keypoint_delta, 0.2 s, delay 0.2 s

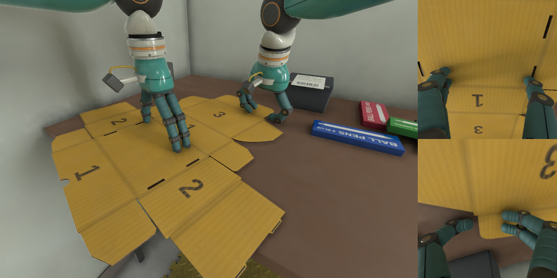R 140 213 434, 6 97 24, -71 -13 70, 43, tips 0 -31 128, 12 30 130, -12 29 130. L -103 199 337, 1 100 0, -67 1 74, 126, tips 0 76 145, 12 -74 147, -12 -74 147. Base. Head 13 34. Camera 996, 0 56 83, 100 0 0

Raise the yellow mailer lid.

R492502510502502497496500503t500499502i500500501m500500500 L500516500504499494492501506t500493503i500506502m500505501 B500500500
